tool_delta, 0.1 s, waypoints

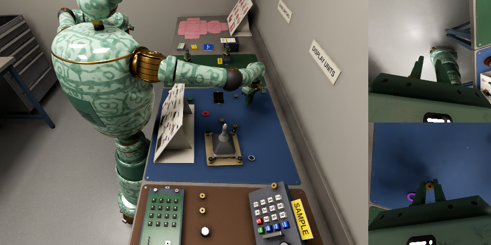R 329 802 931, 0 100 0, -80 0 -60, 20. L -397 657 1296, 0 100 0, 79 0 -61, 30. Base. Camera 848, -4 71 70, 100 5 0

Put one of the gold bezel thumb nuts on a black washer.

R444527465500500501494 L500499500500501500500 B500500500
